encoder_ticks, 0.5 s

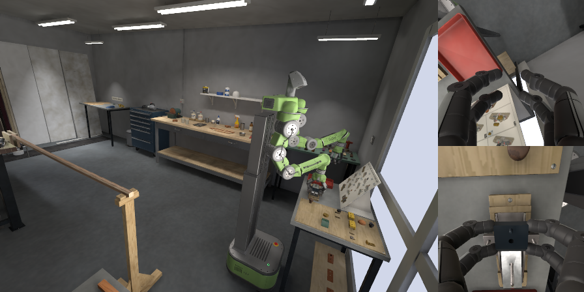R joints -45 -15 40 85 125 142 -10, 336 56 49, 0 0 -100, -100 1 0, 37, tips 18 -26 131, 18 27 130, -18 27 130, -18 -26 130. L joints 38 -3 73 44 118 151 -43, 441 476 176, 0 0 -100, 54 84 0, 26, tips 18 21 146, 18 -21 147, -18 -21 147, -18 21 147. Torso joints 831. Base. Camera 278 -1432 766, -44 84 -32, 87 49 8
1538,1874,2505,3014,3470,3659,1935,37,18,-26,131,18,27,130,-18,27,130,-18,-26,130,2476,2010,2881,2546,3388,3761,1560,26,18,21,146,18,-21,147,-18,-21,147,-18,21,147,831,0,0,2048

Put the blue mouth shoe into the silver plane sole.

1532,1878,2487,2992,3510,3593,1981,22,18,-11,123,18,6,120,-18,6,120,-18,-6,120,2476,2013,2859,2566,3384,3766,1555,26,18,21,146,18,-21,147,-18,-21,147,-18,21,147,835,0,0,2048
